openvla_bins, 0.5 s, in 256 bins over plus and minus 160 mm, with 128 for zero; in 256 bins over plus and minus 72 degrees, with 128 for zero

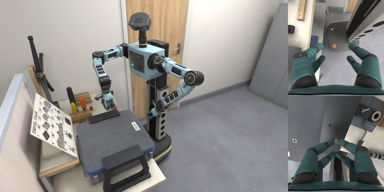R -265 84 1228, 2 85 53, -69 -37 62, 8, tips 18 -11 131, 19 14 131, -19 7 131, -19 -8 131. L 75 163 1360, -26 46 85, 87 -28 41, 60, tips 19 38 131, 19 -38 131, -19 -38 131, -19 38 131. Base. Camera 1635, -2 -85 -52

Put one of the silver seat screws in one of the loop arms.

126 143 124 128 128 128 11 128 128 128 128 128 128 128 128 128 128 128 128 128 128 128 128 128 128 137 128 128 128 128 128 128 128 128 128 128 128 128 128 128 128
